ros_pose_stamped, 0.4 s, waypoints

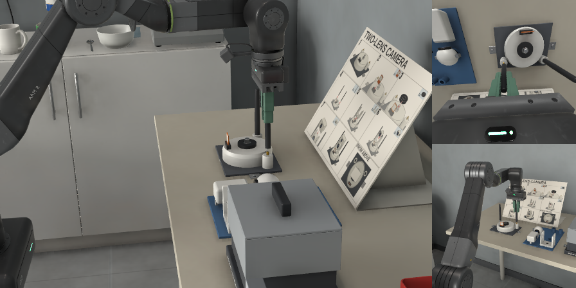R 709 125 130, 1 0 -100, -7 100 0, 10. Camera 493 -1344 698, 6 92 -39, 100 -8 -3
pose: {position: {x: 0.7091, y: 0.1246, z: 0.1297}, orientation: {x: -0.036, y: 0.999, z: 0.000, w: 0.003}}
gripper: {position: 0.0099}

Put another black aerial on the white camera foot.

pose: {position: {x: 0.7092, y: 0.1249, z: 0.1254}, orientation: {x: -0.036, y: 0.999, z: 0.000, w: 0.002}}
gripper: {position: 0.0003}
